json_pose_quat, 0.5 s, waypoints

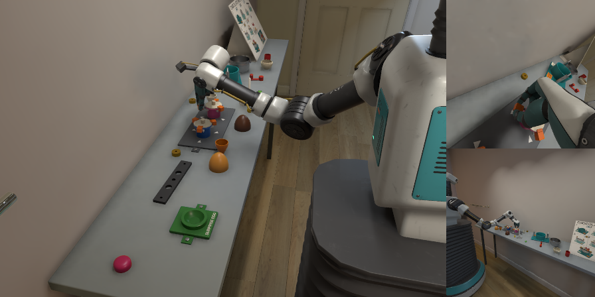R 566 -525 858, 8 5 -100, 47 -88 0, 3, tips 15 34 124, 16 60 125, 7 45 63, -10 43 56, -22 42 50. Base. Camera 227 546 1403, 19 -82 -55, -97 -23 0
{"arm": {"position": [0.566, -0.525, 0.858], "rotation": [0.013, -0.969, -0.243, -0.047], "gripper": 0.003, "thumb": [0.015, 0.034, 0.124], "index": [0.016, 0.060, 0.125], "middle": [0.007, 0.045, 0.063], "ring": [-0.010, 0.043, 0.056], "little": [-0.022, 0.042, 0.050]}, "base": [0.000, 0.000, 0.000]}

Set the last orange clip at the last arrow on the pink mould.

{"arm": {"position": [0.558, -0.528, 0.857], "rotation": [0.009, -0.969, -0.243, -0.046], "gripper": 0.000, "thumb": [0.017, 0.048, 0.120], "index": [0.018, 0.046, 0.121], "middle": [0.006, 0.045, 0.063], "ring": [-0.010, 0.044, 0.055], "little": [-0.021, 0.042, 0.050]}}
